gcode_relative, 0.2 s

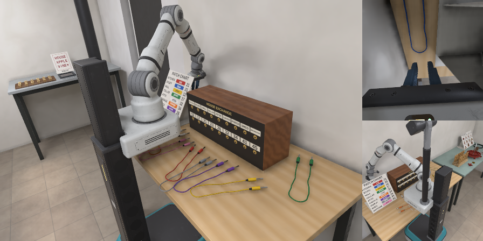R 580 312 151, 0 26 -97, -100 6 1, 21. Base. Camera -394 -961 682, 49 76 -43, 80 -59 -11

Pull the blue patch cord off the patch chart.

G91 G1 X-3.8 Y0.8 Z-29.9 A0.0 B0.1 C2.3 S21.5
